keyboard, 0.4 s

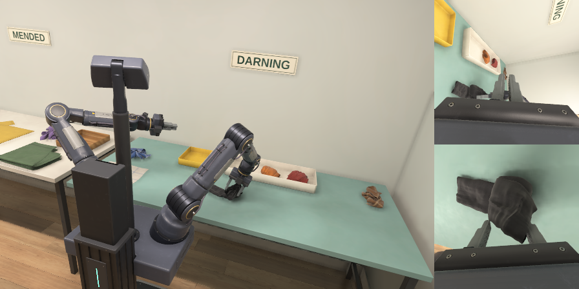R 146 797 1248, -33 94 10, 90 34 -26, 62. L -188 505 1369, 90 18 39, 28 -93 -24, 8. Base. Camera 861, 3 40 92, 100 -8 0

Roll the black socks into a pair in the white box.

R> d7 r39 s2 k2 e2 l4
